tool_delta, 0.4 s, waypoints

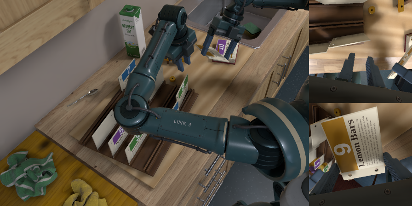R 157 706 813, -39 86 -34, 86 47 21, 89. L 41 680 742, 15 98 13, 68 -20 71, 24. Base. Camera 878, -6 76 65, 100 8 0

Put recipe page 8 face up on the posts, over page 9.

R582569469476515530494 L507494559522504485500 B500500500
